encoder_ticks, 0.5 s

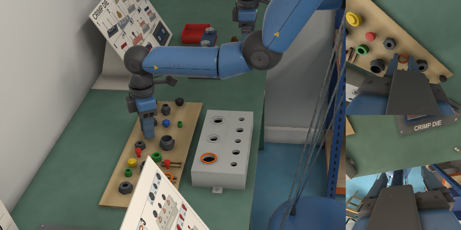R joints -14 -16 130 0 -114 14, 315 -159 130, 0 0 -100, 0 -100 0, 94. L joints -4 22 67 0 -88 33, 565 182 24, 0 0 -100, 48 -88 0, 29. Torso joints 810. Base. Camera 181 1307 857, 22 -80 -55, -97 -21 -8
1893,1868,3527,2048,748,2203,94,2003,2296,2805,2048,1045,2420,29,810,0,0,2048

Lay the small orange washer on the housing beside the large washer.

1892,1867,3529,2048,748,2204,94,2023,2150,3115,2048,881,2400,25,810,0,0,2048
